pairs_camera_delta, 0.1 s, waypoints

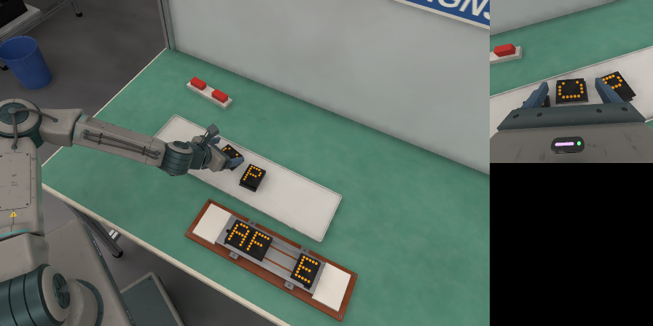R -51 -39 1021, 53 -12 84, 71 60 -36, 93. Base. Camera 900, 4 -54 -84

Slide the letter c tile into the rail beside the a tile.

position x=+0 y=-4 z=+9 rotation rx=-0.1 ry=-0.3 rz=-0.5 | base forward=+0 left=+0 turn_left=+0.0
